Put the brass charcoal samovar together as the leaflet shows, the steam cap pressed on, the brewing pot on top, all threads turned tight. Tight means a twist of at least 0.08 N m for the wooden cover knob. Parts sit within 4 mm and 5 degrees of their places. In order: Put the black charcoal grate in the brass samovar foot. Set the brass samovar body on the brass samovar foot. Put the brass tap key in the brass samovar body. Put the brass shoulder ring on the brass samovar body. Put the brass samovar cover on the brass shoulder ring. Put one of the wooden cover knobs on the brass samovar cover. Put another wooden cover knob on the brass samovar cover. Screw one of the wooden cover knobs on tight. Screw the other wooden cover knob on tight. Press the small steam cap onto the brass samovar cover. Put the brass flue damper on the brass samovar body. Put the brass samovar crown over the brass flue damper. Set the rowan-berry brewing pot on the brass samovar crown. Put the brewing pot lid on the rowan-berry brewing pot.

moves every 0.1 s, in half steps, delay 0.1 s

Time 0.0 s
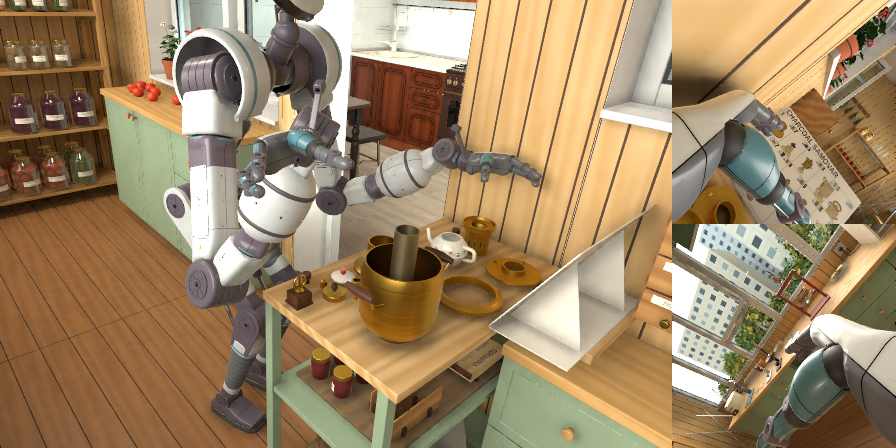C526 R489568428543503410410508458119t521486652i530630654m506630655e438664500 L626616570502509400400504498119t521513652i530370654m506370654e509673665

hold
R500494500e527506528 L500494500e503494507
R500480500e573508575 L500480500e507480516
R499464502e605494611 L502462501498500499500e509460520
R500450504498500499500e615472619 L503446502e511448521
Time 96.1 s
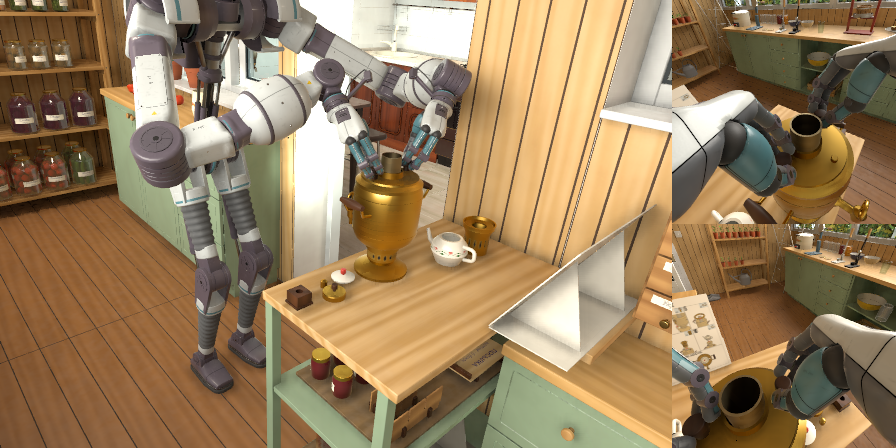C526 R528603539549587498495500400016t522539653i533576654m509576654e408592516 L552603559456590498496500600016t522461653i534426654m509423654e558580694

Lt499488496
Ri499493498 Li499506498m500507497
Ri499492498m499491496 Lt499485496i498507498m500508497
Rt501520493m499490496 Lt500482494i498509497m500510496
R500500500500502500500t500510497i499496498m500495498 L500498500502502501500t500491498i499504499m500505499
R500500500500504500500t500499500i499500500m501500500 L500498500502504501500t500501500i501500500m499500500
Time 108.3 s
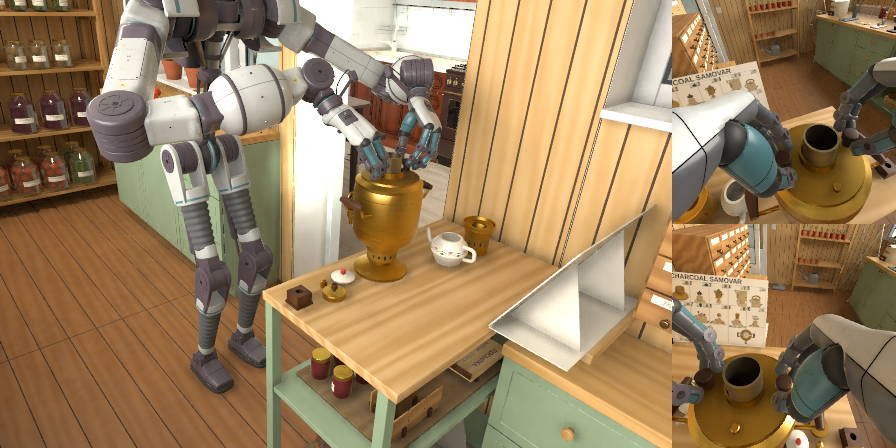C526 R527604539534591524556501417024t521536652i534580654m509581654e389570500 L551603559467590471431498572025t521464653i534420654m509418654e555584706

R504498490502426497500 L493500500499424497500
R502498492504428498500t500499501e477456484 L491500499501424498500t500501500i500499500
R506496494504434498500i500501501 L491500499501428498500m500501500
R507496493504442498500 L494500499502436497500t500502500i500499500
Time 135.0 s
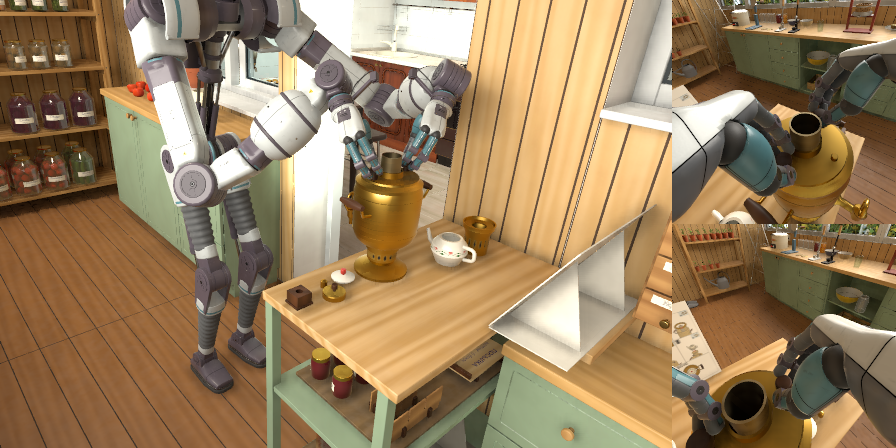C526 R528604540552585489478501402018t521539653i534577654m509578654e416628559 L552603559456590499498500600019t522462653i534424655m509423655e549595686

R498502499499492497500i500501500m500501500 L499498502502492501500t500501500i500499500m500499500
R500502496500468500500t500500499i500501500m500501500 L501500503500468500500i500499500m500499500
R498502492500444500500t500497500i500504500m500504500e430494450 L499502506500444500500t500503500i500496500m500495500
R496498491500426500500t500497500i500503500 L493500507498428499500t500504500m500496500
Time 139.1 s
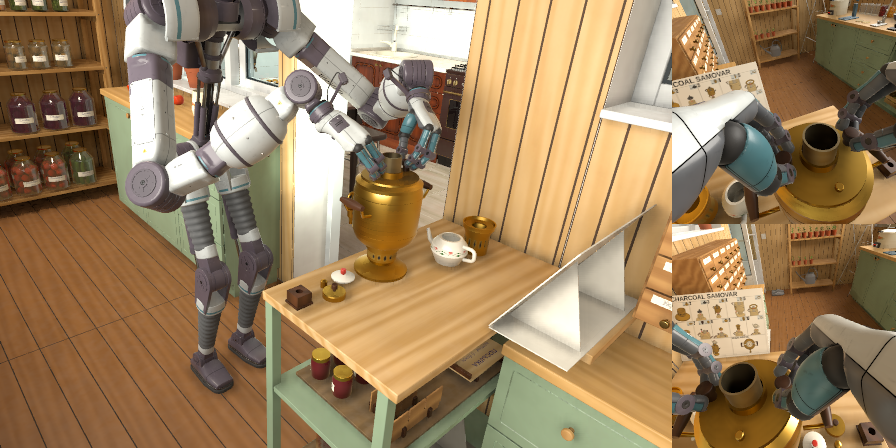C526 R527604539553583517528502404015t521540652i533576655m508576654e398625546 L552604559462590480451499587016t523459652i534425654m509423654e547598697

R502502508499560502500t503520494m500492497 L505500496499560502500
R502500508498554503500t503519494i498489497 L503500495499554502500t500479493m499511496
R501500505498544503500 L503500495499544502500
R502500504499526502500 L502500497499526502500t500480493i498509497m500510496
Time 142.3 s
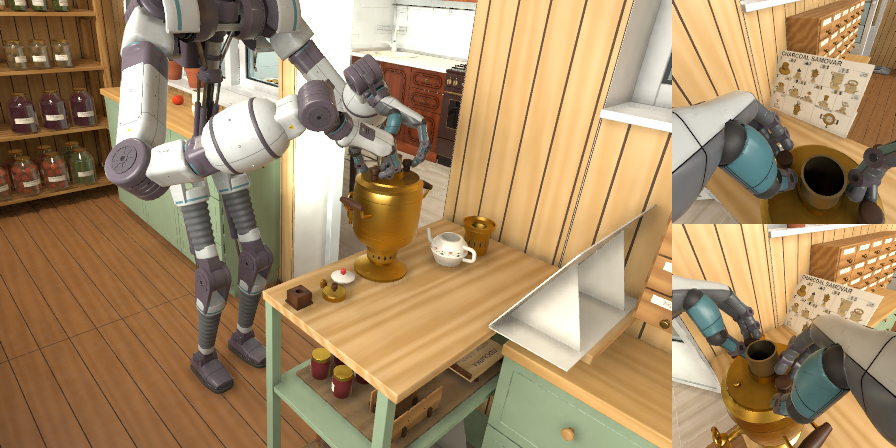C526 R528603538510583555598501481028t521534653i534582655m509582654e392604521 L551603559500590456400499498027t521466653i534418654m509418654e532614680

L503504499
hold
L501502498
hold
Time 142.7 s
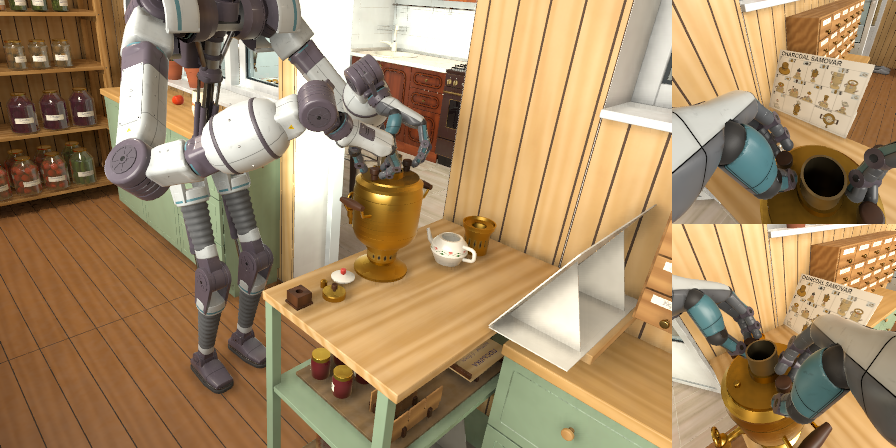C526 R528603538510583555598501481028t521534653i534582655m509582654e392604521 L551603559500590456400499498028t522466653i534418654m509418654e532614680

hold
R503500499500496500500t501503500i500497500m500497500 L501504498501496498500t500497500i500503500m500503500
R503500499500494500500t501504500i500495500m500496500 L502504497501494498500t500495500i500504500m500505500
R503500499500494500500i500495500m500496500 L502502497500494500500t501500500i500504500m500505500
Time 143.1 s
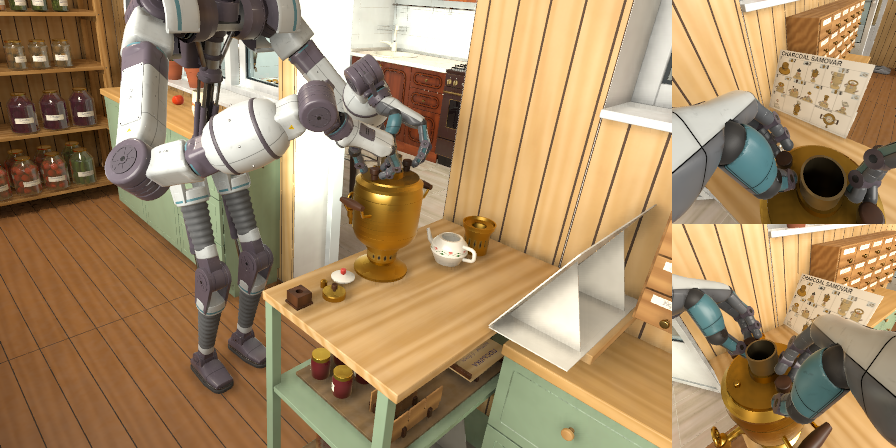C526 R528603538509583555598501483025t521535653i534580655m509580654e393604521 L551603559501590456400500497026t521466653i534420654m509419654e532614679

R501502498t500503500i500495500m501500500 Lt501500500i500504500m500500499
R500502500502514501500t500500501i500497500 L504504498500512500500t501493498i499502499m500503498
R497500501501534503500t501511497i499495498m500495498 L503500499501532498500t500492498
R492500505499548502500t502525492i498489496m499488496 L505498503501548498500t500492498i499501499m500504499
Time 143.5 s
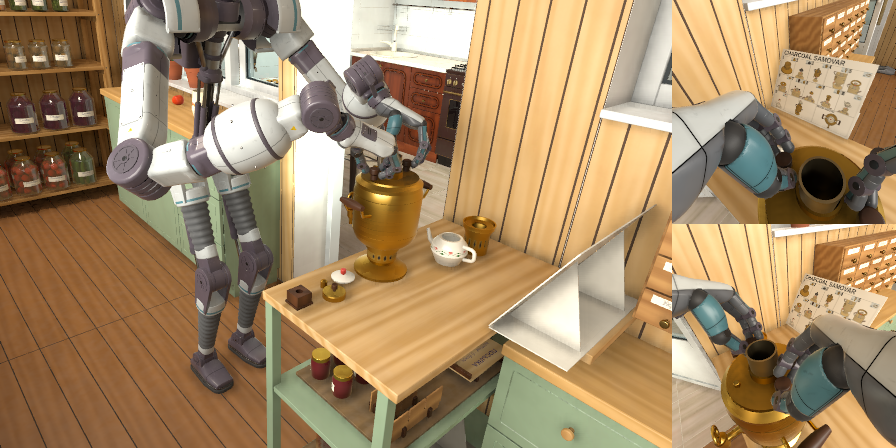C526 R528604538512582556597502477021t521536653i534576655m509579654e391605522 L551604558499590457400499501020t522463653i533424654m509422653e533614682

R492500505498556499500t504533487i497485494m499485493e466534529 L505498503500556500500t500492499e531470568
R492502505498560499500t504529489m499487495 L508498502499560502500t500492498i500502500m500504499
R494500506500560500500i497484494m499486494 L509498501497560501500t500492498m500505499
R495500504500560500500i498484495m499486495 L507498500497560501500t499490497i500504499m500506498
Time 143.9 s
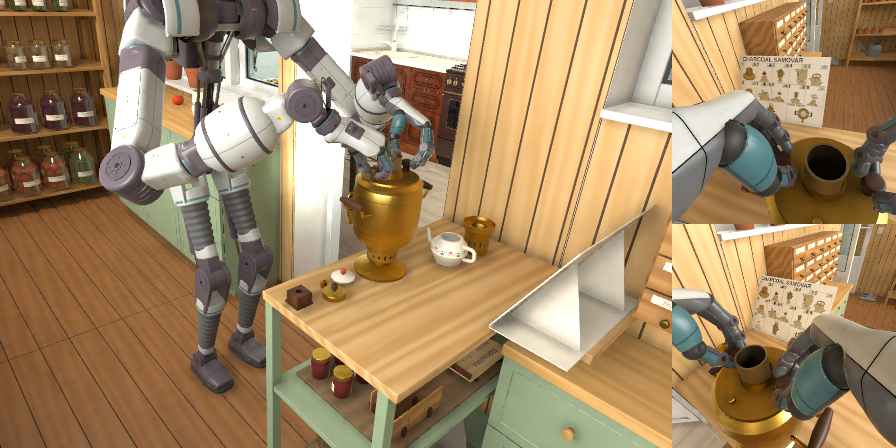C526 R528604539532583546581502441015t521540652i534576654m509577653e386612528 L551604558483591462408499540018t523461653i533424654m509422654e539607694

R494500506499560502500t503526490i498485495m499487495 L507498500499560502500t499489497
R496500507499560502500t503525491i498486495m499488495 L507498500498560503500t499488497i499504499m499507498
R498500508497560501500t503523493i497488496m500489496 L508500498498560503500i499504499
R498502508497560501500t502520493m500490496 L508500498499560502500t499487496i499505498m499508497
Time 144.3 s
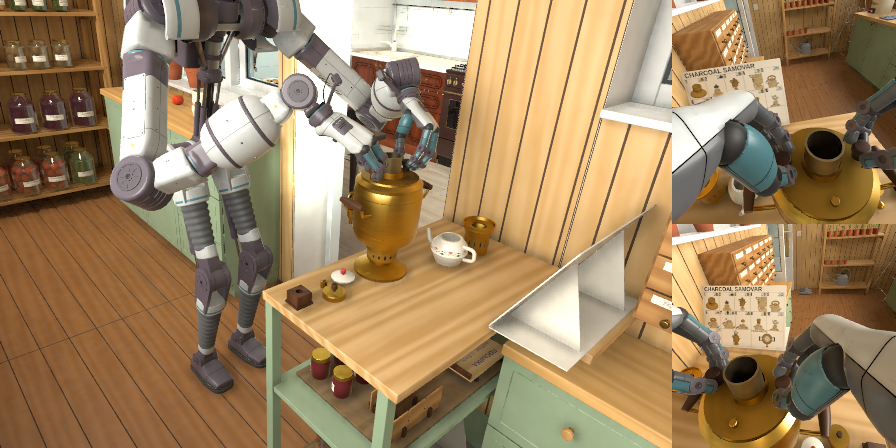C526 R527604539548583528548502412015t521540652i534575654m508576654e391621539 L551604558467590472433499575017t523461653i533424654m509423654e545600699

R499502509499560502500t502519494i498489497m500491497e564528553 L507500497499560502500t500485496i499506498m500508497
R500500507499562502500t502518494i498490497m500493497e573520549 L505498496499560502500
R501500505498560503500t502517495i498491497 L505498496499558502500t500484495i499507498m500509496
R503502507500554504500t502516495 L505498496499554502500
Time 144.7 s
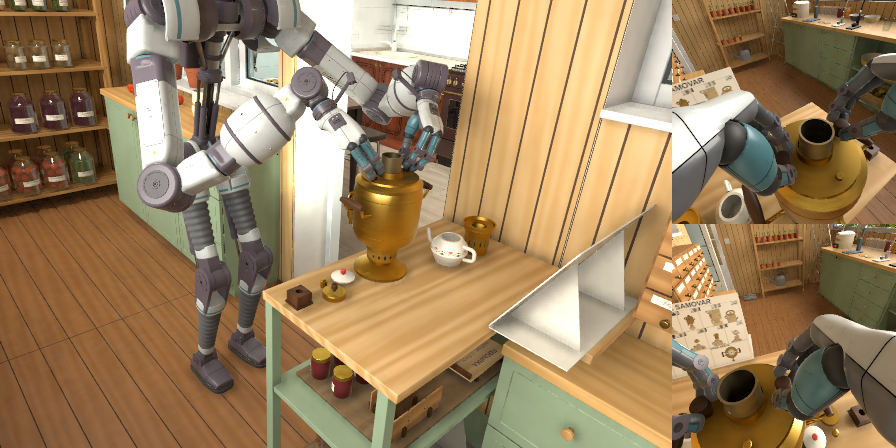C526 R527604539556583505507501400016t521539653i534575655m509576654e405626550 L552604558458590488471499596016t523460653i533425654m509423654e550595693

R503502507501544503500t502515496m499494498 L504498498499544502500t499482495i499508498m499510496
R501500505499526502500i499492497 L502498497499526502500t499482494m499511496
Rt502517495 Lt499481494i499509498
L500498500t500480493
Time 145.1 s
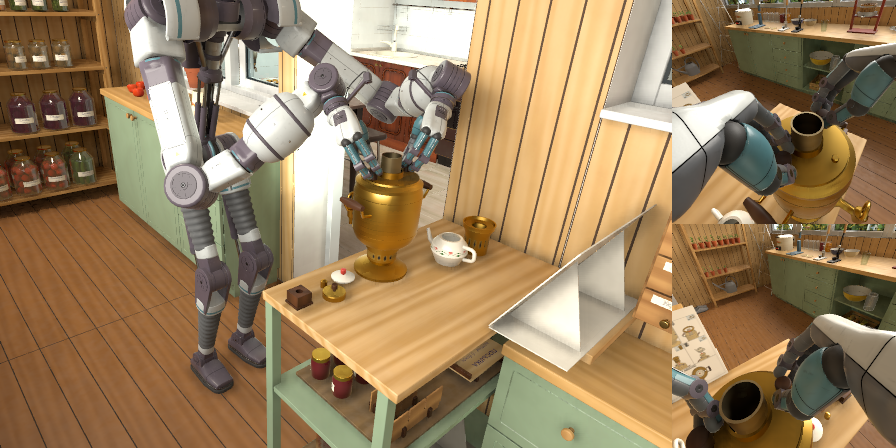C526 R528604540555583490481501402016t521539653i534575654m508576654e413627555 L552604558456590499496499600016t523460653i534425654m509423654e551593688

Rt501512497i499494499m500496499 Lt500479493i498509497m500512495
Ri498494498 Lt501478493
Ri498493498 Lt500479493
Lt500480493
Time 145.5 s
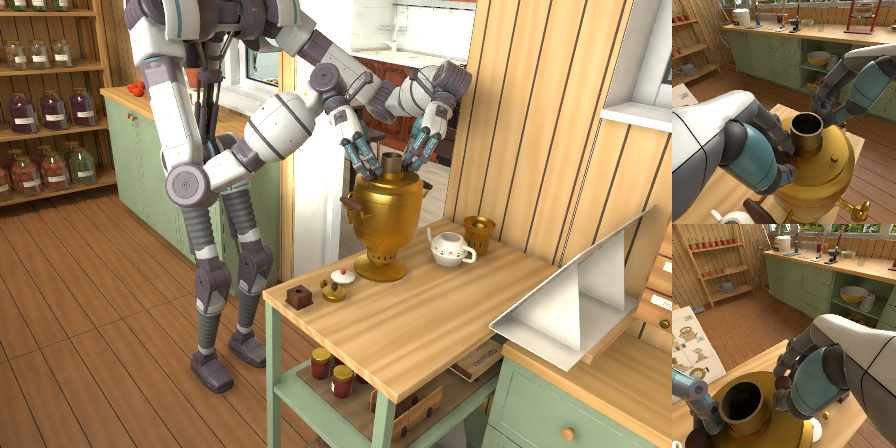C526 R528604540554584490481501402017t521539653i534576655m508576654e413627555 L552604558456590499496499600015t522460653i533426654m509423654e551593688

L501498503t500481494i499508497m499511495
Lt500482494i499507497
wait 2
R500500500500504500500t501506499i500497499m500498499 L501498498500504500500t500491498i499504499m500506498
R500500500500506500500t500499500i500499500m500499500 L501496498500506500500t500501500i500501500m500501500
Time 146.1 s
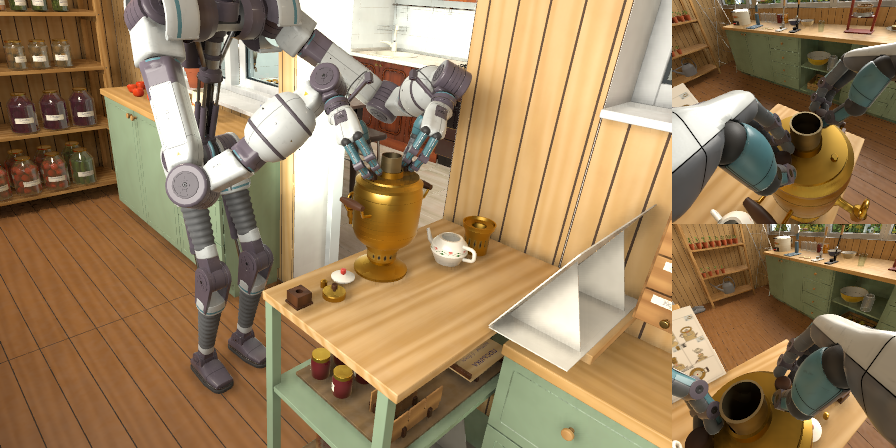C526 R528604540554584490481501402017t521539653i534575655m508576654e413627555 L552604558456590499496499600016t522460653i534425654m509423654e551593688

R500500500500506500500i500501500m500501500 L501496498500506500500i500499500m500499500
R501500498500502500500m500501500 L500498500500502500500
R500500496500480500500t500500499i500501500m500502500e474494477 L500500504500482500500t499500500i500499500m500499500
R499500495500456500500t500499500i500502500m500502500 L499500506500456500500i500499500m500499500
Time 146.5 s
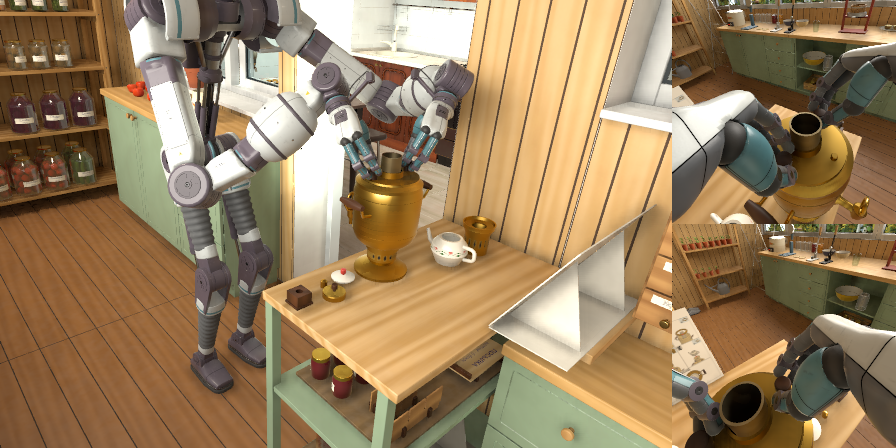C526 R528604540554584489479501402020t521537653i534577655m508577654e413626554 L552603558456590500498499600020t523462653i534423654m509421654e551593688

R496500491500434500500t500496500i500504500m500504500 L496500507500436500500t500503500i500497500m500497500
R496500491500422500500t500496500e406478431 L493500507498426499500i500497499m500496499
R497498489501418498500t500498500i500504500e405466421 L493502507498422499500m500498500
R500498488502416497500e417456421 L492502505498420499500i500499500
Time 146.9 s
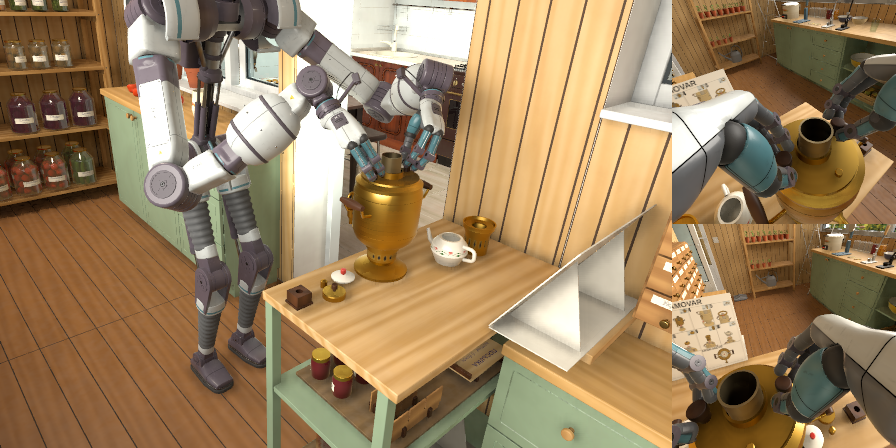C526 R528604539552584515526501403027t521533653i534580655m508581654e396622541 L552603559461590480453499588025t522465653i534420654m509418654e548596700

R502500489504416498500m501501500e433450426 L493502503500420500500m500501500
R505496489504416498500 L495500501501420498500
R506496490504418498500 L493500500501420498500t499501500i500499501
R506498490504420498500 L490504501501422498500
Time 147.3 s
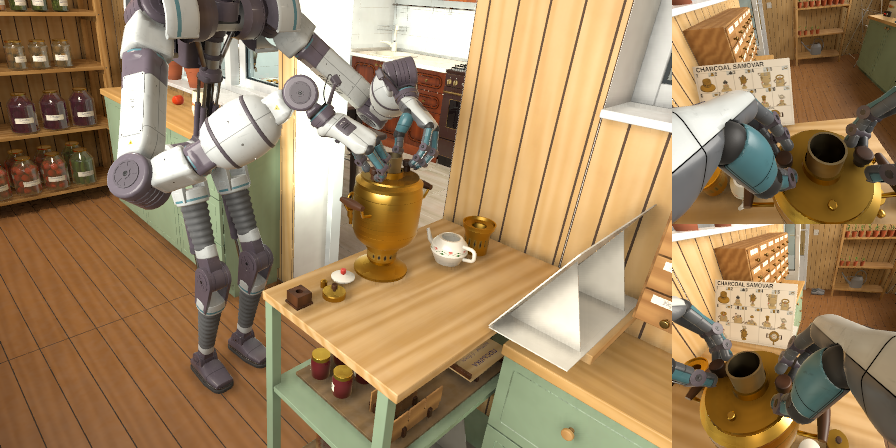C526 R528604539534584542576502435029t521533653i534582655m509582654e387610526 L552603559478590462413499549026t522465653i534420654m509418654e541605696

R507498493504428498500 L491502499501428498500m500499500
R507496493502440497500 L494498499501440498500
R504498498502464497500 L497500498503464499500
hold
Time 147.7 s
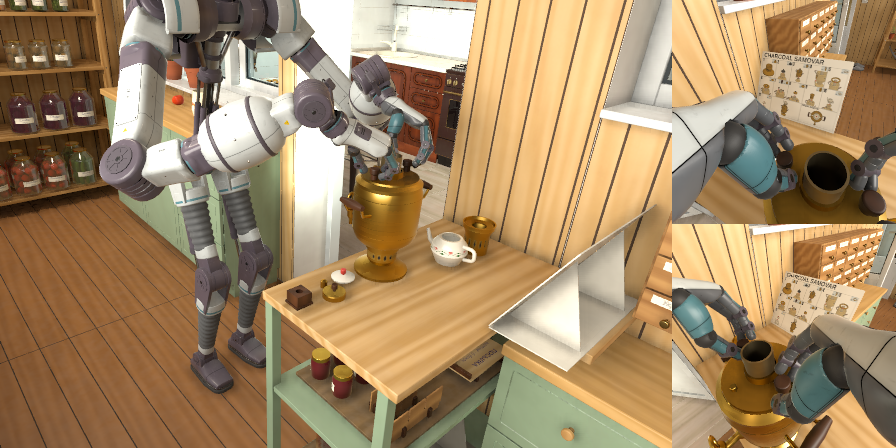C526 R528604538511583554597502477029t521533653i534583655m509582654e391603520 L551603559497589455400499504028t522466653i534418655m509418654e535612683

R499498502
hold
L499500502501500498500
hold
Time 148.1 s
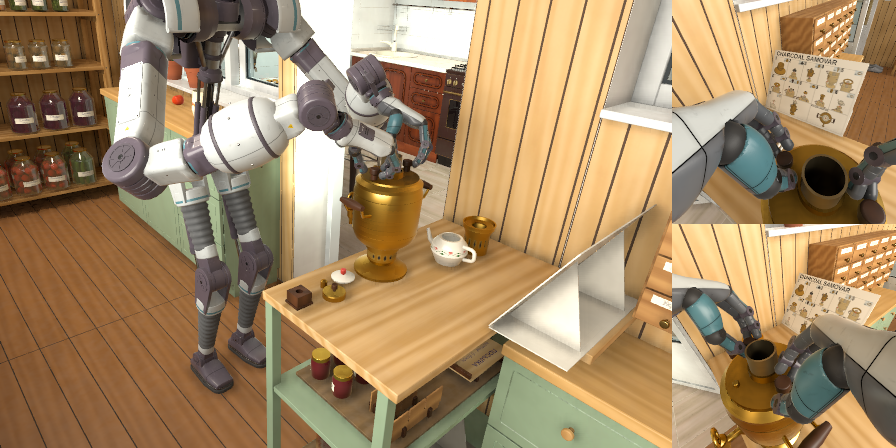C526 R528604538511583555598501479029t521533653i534583655m509582654e391603520 L551603559498590456400499502028t521466653i534418655m509417654e535612682

R501500498500498500500t500503500i500496500m500497500 L501502498t500497500i499504500m500503500
R502500501500494500500t500505500i500494500m500495500 L502502497500496500500t500496500i499506500m500504500
R502500501500494500500i500494500m500495500 L501500498500494500500t500496500m500504500
R502500501500494500500t500504500i500495500m500495500 L500500500502494501500t500496500i500504500m500504500
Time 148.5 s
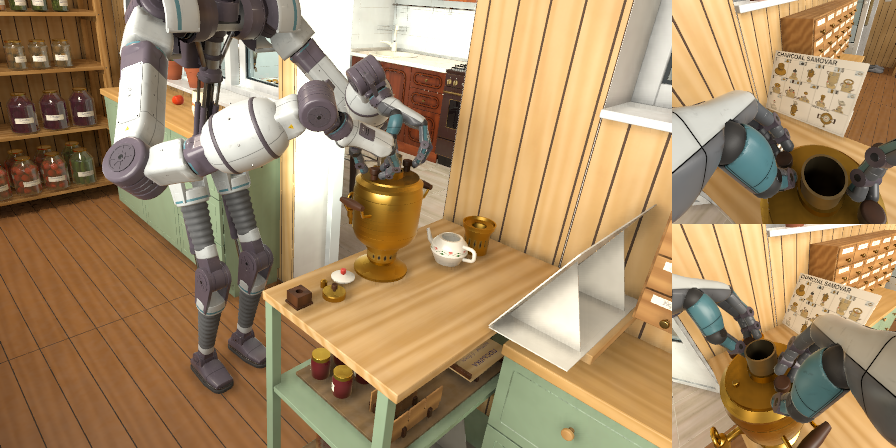C526 R528604538509583555598501482022t521536653i534579655m509579654e392603520 L551604558500590456400500500021t521463653i533423655m509420654e535612681

R500500500500506500500t500501500i500499499m500499500 L500500500500504500500t500496499i500503499m500502499
R497500501500524500500t501511497i499493498m499495498 L503500499500524500500t501484495i499508497m500506497
R493500503500542500500t503524492i498488496m499490495 L504500500500542500500t502478493i498511496m500509496
R492500505500554500500t503528490i497485495m499488494 L506500501500552500500t502479493e529472564
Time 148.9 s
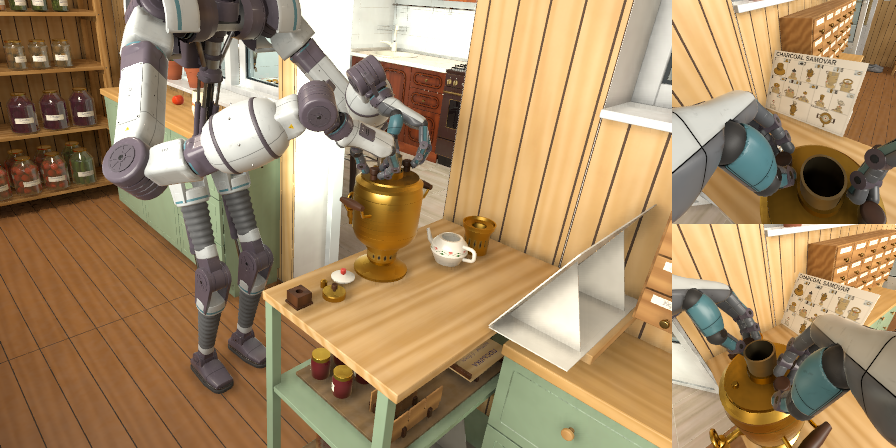C526 R528604538515583554596501472017t521539653i534576655m509576654e389605521 L551604558495590457400500510017t522461653i534425654m509423653e536611686

R494500506500560500500t503526491 L506500501499558502500t503476492i498512496m499511496
R494500506500562500500m500489496 L506500501499562502500t503474490i498514495m499512495
R496502507500562500500t504524492 L506500501497562501500t503473490
R496500507499562502500t504523492m500490496 L507500500497562501500t502474490
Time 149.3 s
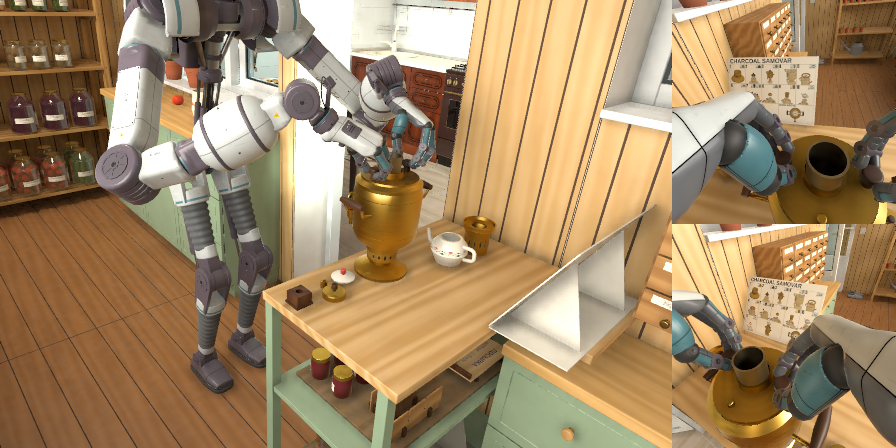C526 R527604538536583543575502434015t520540652i534576655m509575654e385612528 L551604558478591464413499549015t522460652i534425654m509423653e543603697

R498500508499562502500t504522493i498487496m499491496 L505500499499560502500
R499500509497562501500t503520494 L507500497499560502500t502476491i498513495m500511496
R499502509497562501500t503519494i498488496m499492497 L507500497499562502500
R499502509499562502500t503518494m500493497 L505500496498562503500t502478492i498512496m500510496
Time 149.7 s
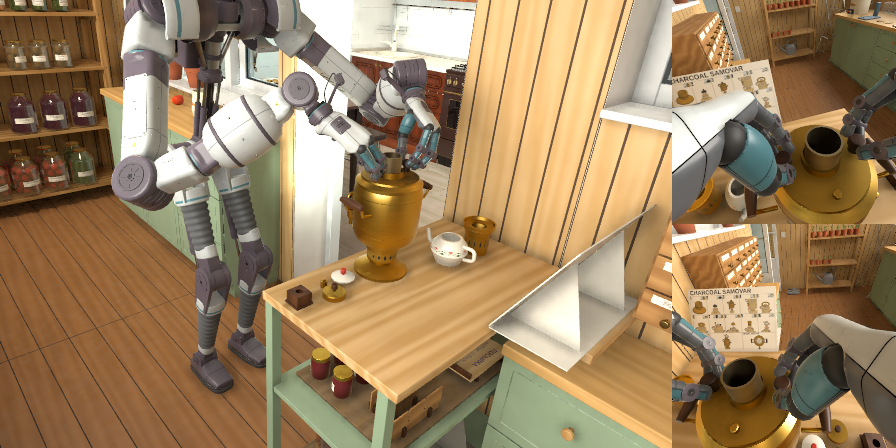C526 R527604539551583523539501408015t521540653i534576655m508575654e393621539 L552604559465590476442499581015t522459652i534425654m509423653e548596700

R501502510499560502500t503517495i498489497 L505500496498556503500
R502502508498552503500m500494498 L503500495499550502500t501479493i497511496m499509496
R501500505498536503500e552506527 L502498497499536502500
R501502503499518502500t503516495i498490496 L501500498499518502500
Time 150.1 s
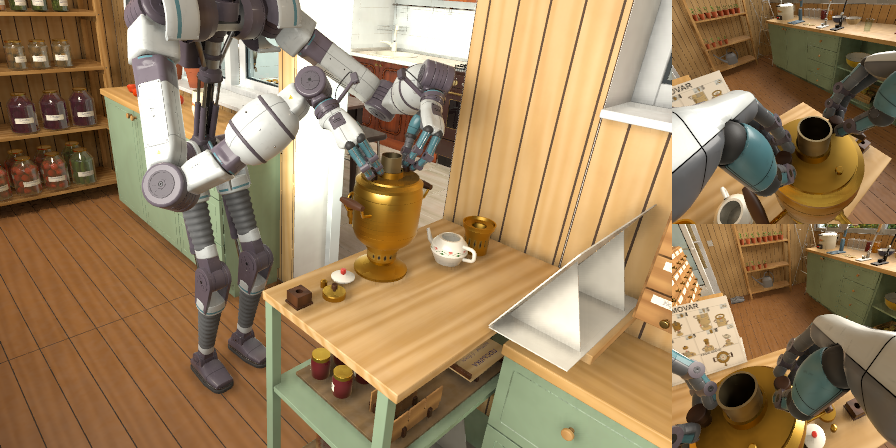C526 R527604540556583501501501400016t520539653i534576655m509575654e405625549 L552604558457590491477499597016t522460652i534425654m509423653e551592694

Rt503515496i498490497
R502502501501500503500t503514496i498491497m500495498
Rt502515496 L500500500t501481493m500508497
Lt501485495i499509497m500506498
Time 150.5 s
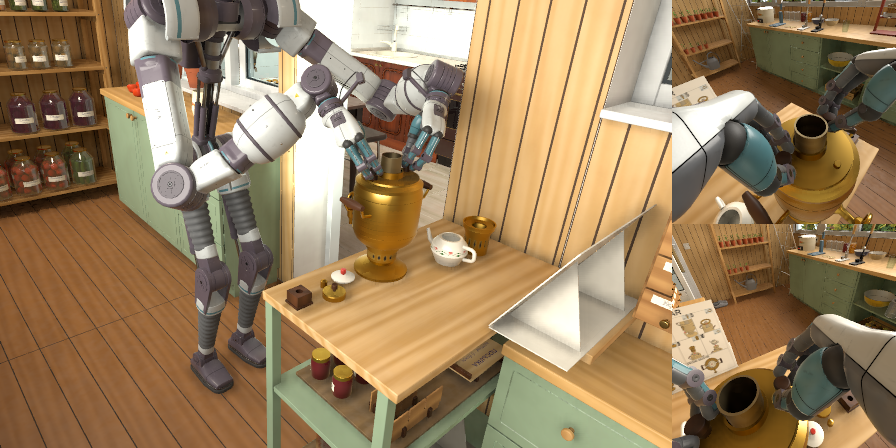C526 R527604540555583499496501400016t521539653i534576655m509575654e407625549 L552604558456590492481499598016t522460652i533425654m509423653e551593693

R500500500500502500500t501507498i499495498m500497499 L500498500500502500500t500492498i499504499m500503499
R500500500500504500500t501500500i501500500m500499500 L500498500500504500500t500499500i499500500m500501500
R502500501500506500500t500499500i500501500m500501500 L500498500500506500500t500501500i500499500m500499500
R502500501500506500500i500501500 L500498500500506500500
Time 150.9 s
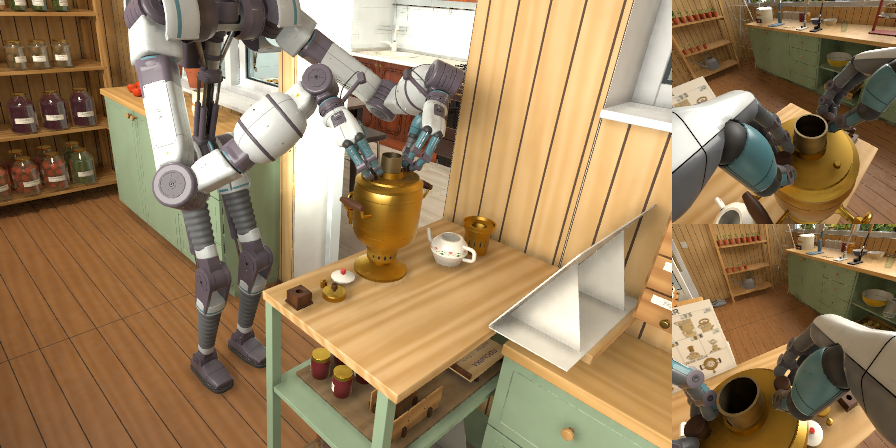C526 R527604540555584498495501400018t521538653i534577655m509576654e408625550 L552604558456590493483500599018t522461653i533424655m509422654e552592693

R501500498500492500500t500499500i499501500m500501500 L500498500500494500500i500499500m500499500
R500500496500470500500i500501500m500501500 L499500502500472500500t500500499m500499500
R500500493500450500500t500496500i500504500m500504500e438482453 L497500505500450500500t500502500i500497500m500497500
R500500493500436500500t500496500m500505500 L494500506500436500500t500502500m500498500
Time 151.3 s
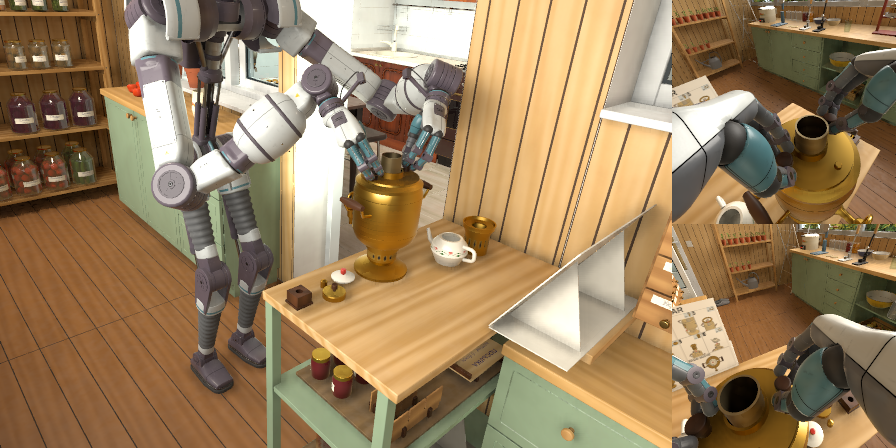C526 R528604539554584504507501400021t521536653i534578655m509578654e402624545 L552604559457590488472499596021t522463652i533422655m509421654e550593697

R499498490501428498500t500498500 L494500506500430500500
R500500488501424498500i500502500 L493504503500430500500i500498500
R502498489501424498500t501501500 L493502503501428498500t500501500i500498500
R504498490504424498500 L495500501501428498500m500499500
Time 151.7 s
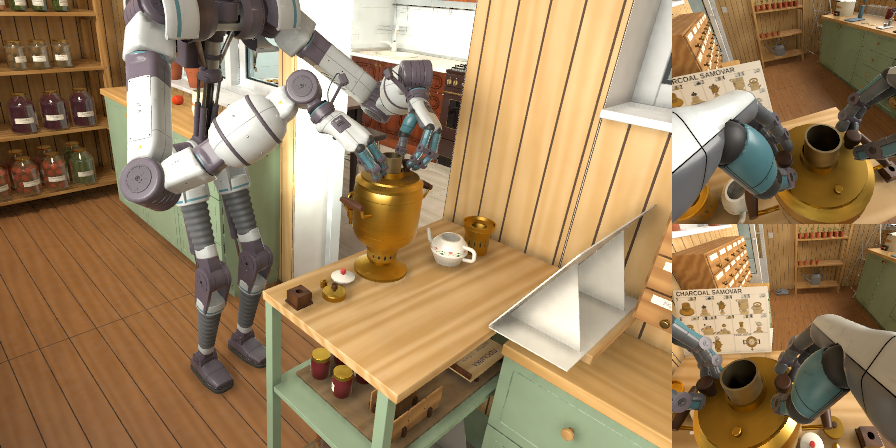C526 R528604539545584530555501416028t521534653i534582655m509582654e388616532 L552604559468590470430498571025t521464653i533420654m509419654e546599701

R504498490504424498500t501500500 L495500501499428497500t500501501m500499501
R506498490504424498500 L493500500501428498500t500501501
R508498491504430498500 L491500499501432498500
R507498493504440498500 L492500498501440498500
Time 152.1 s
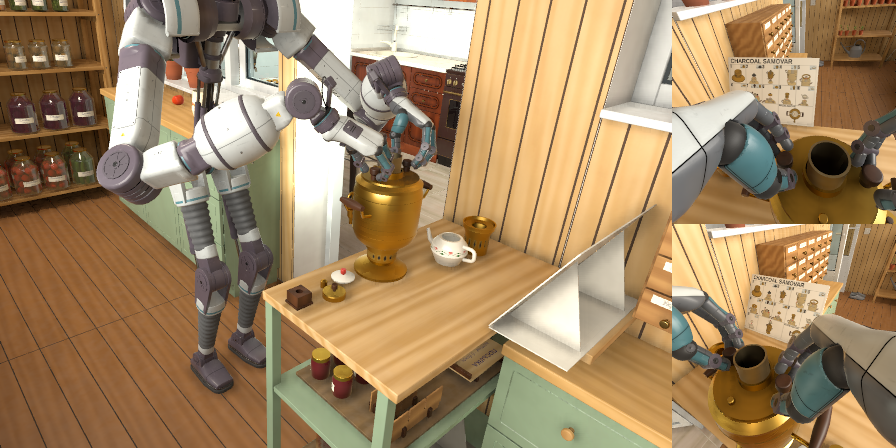C526 R528604539522584550590502456028t521534653i534583655m509582654e388605521 L551603559487590457404499527027t521466653i533418654m509418654e539608691

R505498496502456497500 L494502499503458499500
R503498499501478498500 L497500501503480499500
L500500500504494498500
Ri500499499
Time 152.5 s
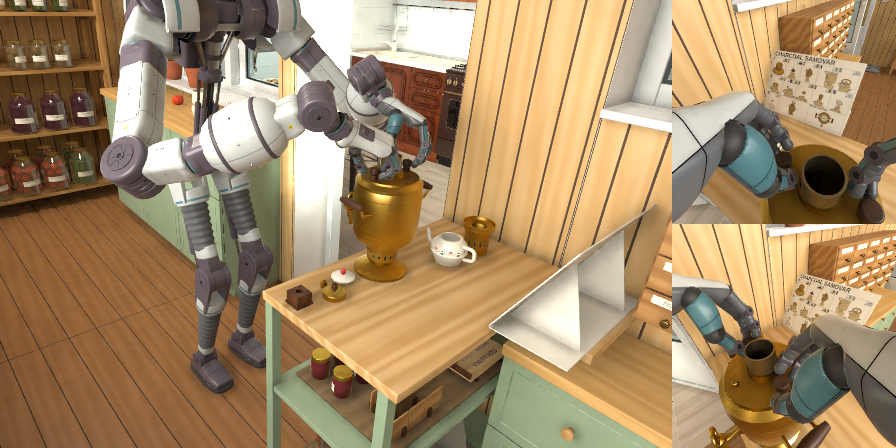C526 R528604538510583555598501481028t521534653i534583655m509582654e391602519 L551604559498590456400499502027t521466653i533418654m509418655e536611683

L498500499
hold
hold
L498502499
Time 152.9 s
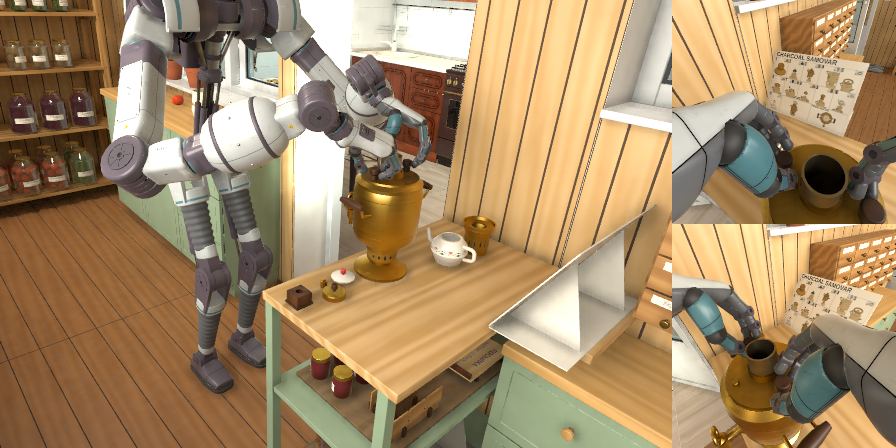C526 R528604538510583555598501481028t521534653i534582654m509582654e391602519 L551604559499590457400500502027t521466653i533418654m509418655e536611683

hold
Lt500501500
hold
L501500498
Rt500501500m501499500 Lt500497500i500501500m500502500
R502500501500498500500t500504500i500497500m501496500 L503498499499496502500t500494500i500504500m500505500
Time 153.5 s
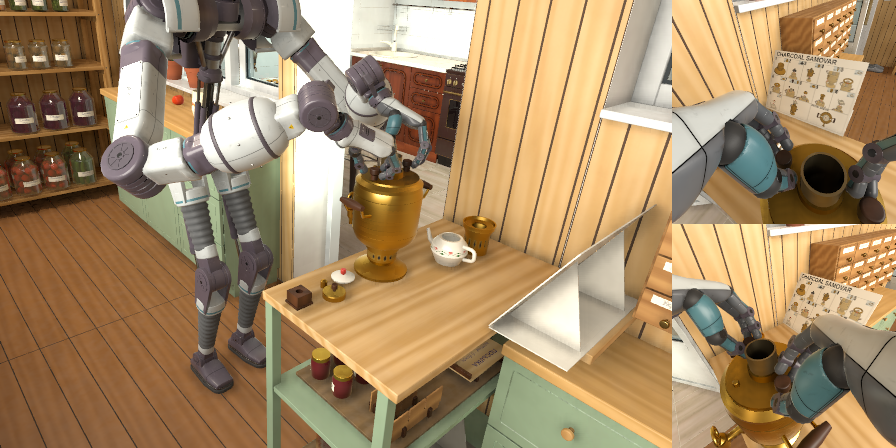C526 R528604538510583555598501481028t521534653i534582654m509582654e391602519 L551604559499590457400500502028t521466653i533418654m509418655e536611682

R503498502500496500500 L503498499499494502500e503498495
R503498502500494500500t500504500i500497500m500495500 L503498499500494500500t500495500i500505500m500505500
R503500499500498500500t500503500i500497500m500501500 Lt501495499i500501500m500503499
R500500500500514500500t500499500i500497500 L500500500500514500500t502485495i499505498m500507497
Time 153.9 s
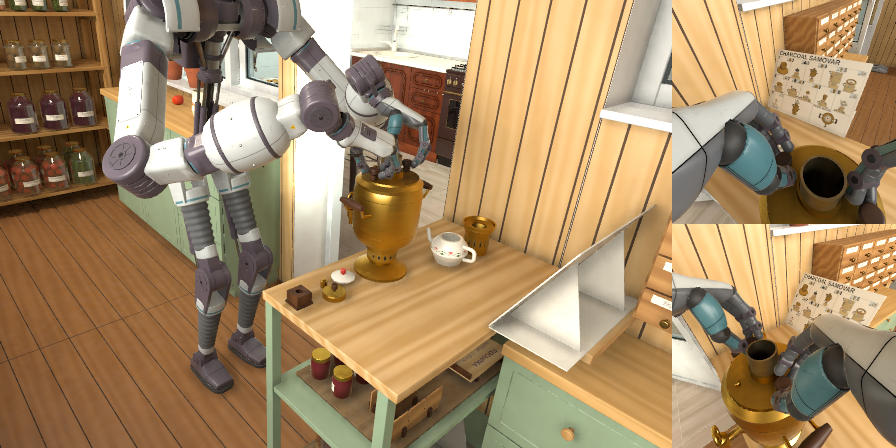C526 R528604538508583556599501484021t522537653i534579654m509578655e393602519 L551604558500590457400499499020t521462654i534423655m509422655e536611681

R495500501500534500500t499500500i500501501m500499500 L502500501500532500500t503476491i498509496m500511494
R492500505500550500500t501513497i499496499m499492498 L503500502500548500500t502480493i499508497m500510495
R494500506500558500500t503527491i498490496m499486495 L506498501499556502500t502478492i499509497m499511495e528468569
R494502506498562499500t504535486i497484494m499483492 L506498501497560501500t502474490i499511496m499514494
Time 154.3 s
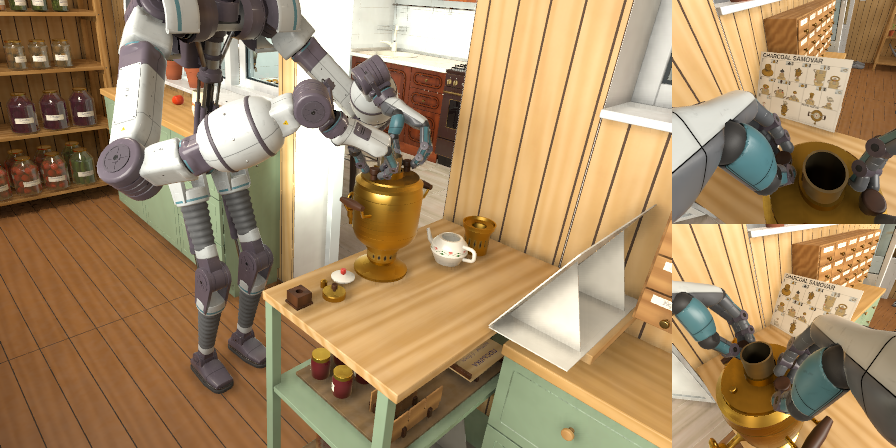C526 R528604538522583552591502458018t521539653i534577654m509577654e386606522 L551604558489590459403499523016t522459653i533424654m509422654e540607691

R496502507498562499500t504531488i498486495m499485493 L507498500497562501500t502472489i498512496m499515494
R496502507500562500500 L507500500499562502500t502472489i498513496
R498500508500562500500t504529489 L508498498499560502500t502472489
R498502508499564502500t503527490i498488496m499486494 L507498497497560501500
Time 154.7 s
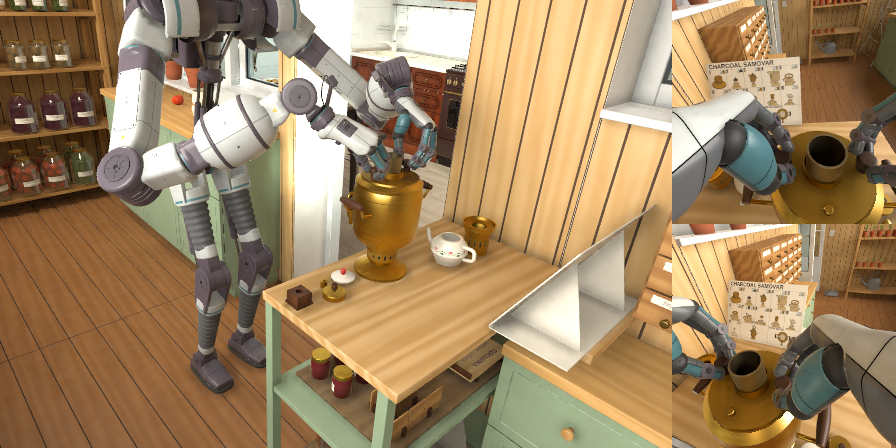C526 R527604539542583537564502423015t521540653i534576654m509576654e386614531 L551604559473590467422499562015t522459652i534424654m509422654e546599700

R498502508499564502500t503526491m499487495 L507500497496560502500t502473490i498511496
R499502509499562502500t503524492i498489497 L507500497498560503500t502475491i498510497m500514495
R502502508499562502500t503523492i498490497m499488495e570526550 L505500496499560502500t501476492m500513495
R502502508499556502500t503522493m499489496 L503498495499554502500t501477492i498509497
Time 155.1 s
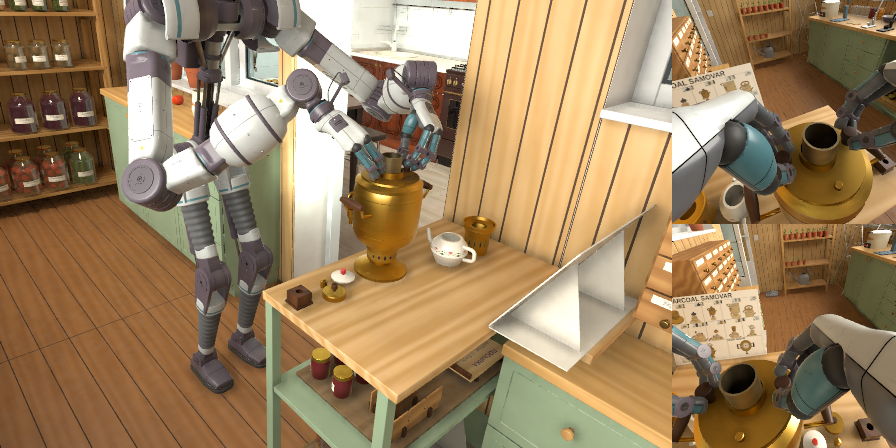C526 R527604539554583515524502403016t521540653i534576654m509576654e398622542 L552604559461590481455499589015t522459653i534424654m509422654e551593699

R501502505499546502500t503521493i498491497 L502500497499544502500t501479493m499512495
R502502504499528502500t502520494m500490496 L501500498499526502500t501479493i498508497
Ri499492497 Lt501480493
Rt502519494m500491496 Lt500483494i499506498m500510496
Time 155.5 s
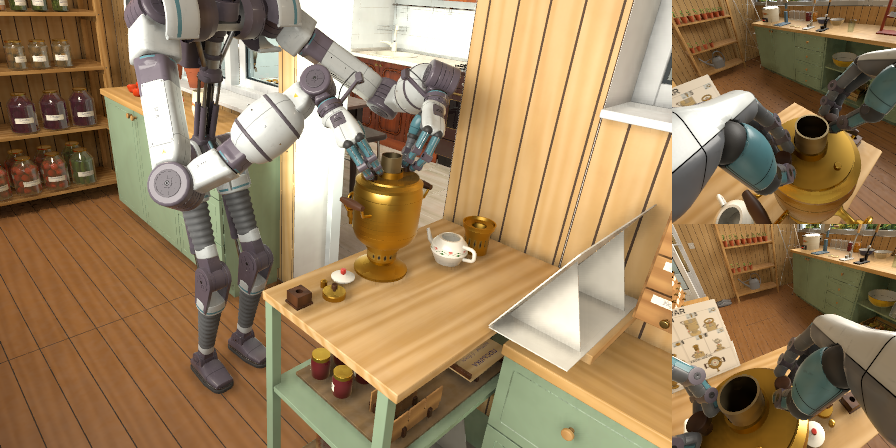C526 R527604540556583499497501400016t521540653i533576654m509576654e406624548 L552604559457590491480500598016t522459653i534424654m509422654e552591695

Lt500487496i499504499m500508497
Lt500486496i499505499
Rt502520493m499490496 Lt500485496m500509497
Rt503522493i498491497m499489496 L500498500t500484495i499506498
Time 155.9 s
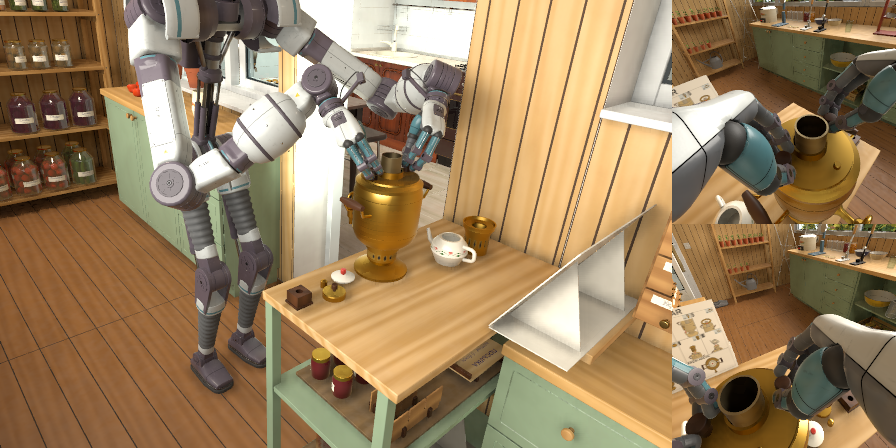C526 R527604540555583499497501400016t521540653i534577654m509576654e406624547 L552604559456590491479500598016t522460653i533424654m509422654e552591695

Lt500485495
Rt503523492i498490497m500488495 Li499505498
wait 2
R502500501500502500500t501512497i499495499m499494498 L500498500500504500500t500493498i500503499m500504498
R502500501500506500500t499500500i500499500m499500500 L500498500500506500500t500500501i500501500m500501500
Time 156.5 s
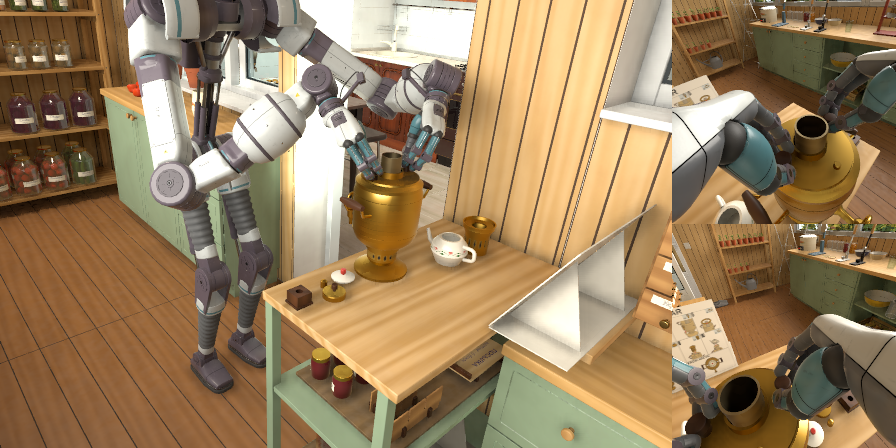C526 R527604540555583499497501400016t521540653i533577654m509576654e406624548 L552604559456590491480499598016t522459653i534424654m509422654e552591695

R502500501500506500500t500499500i500501500 L501498498500506500500t500501500i500499500m500499500
Rm500501500
R499500497500482500500t501500500i500501500 L500498500500484500500t500500499i500498500m500499500
R500500493500460500500t500499500i500501500m500501500e450488460 L498500503500462500500t500500499m500498500
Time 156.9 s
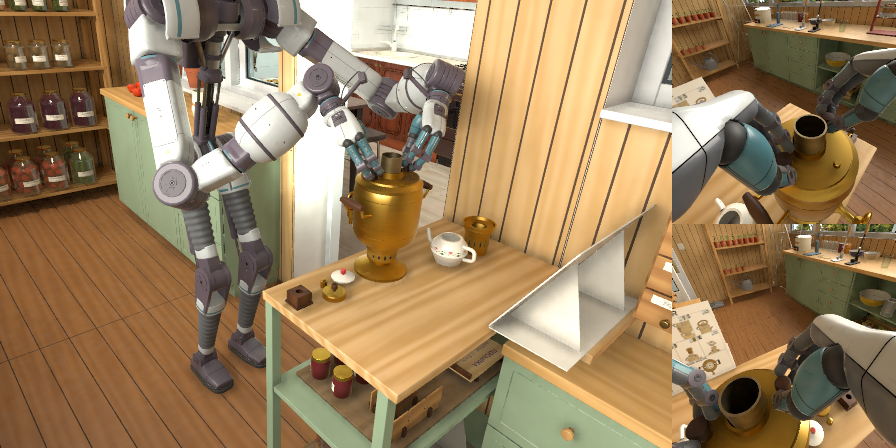C526 R528604540555583498495501400020t521538653i533579654m508578654e406624547 L552603558456590493482499598021t522462653i534423654m509421655e552591695

R501500491500442500500t500497500i500503500m500503500 L496500507500444500500t500502499i500497500m500497500
R501500491500430500500m500503499 L494500506500434500500
R499498490501426498500i500501500e421458433 L494500506500430500500t500502500
R500498488501424498500t500499500m501501500 L493502503500428500500
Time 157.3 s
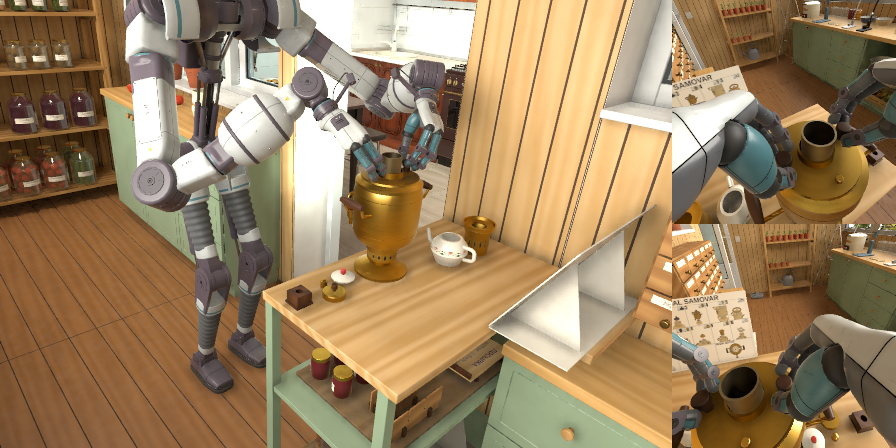C526 R528604540550584520537501407025t521535653i533581654m508581654e392618535 L552603559463590476444499583025t521464652i534420654m509418655e549594702

R502498489504424498500t500499500i500501500m501501501 L493502503501428498500t500501501
R504498490504426498500i500501500 L492502502501428498500t500501501i500499501
R506496490504426498500 L493500500501428498500t500501501
R508496491502426497500 L493502500501430498500t500501500i500499500
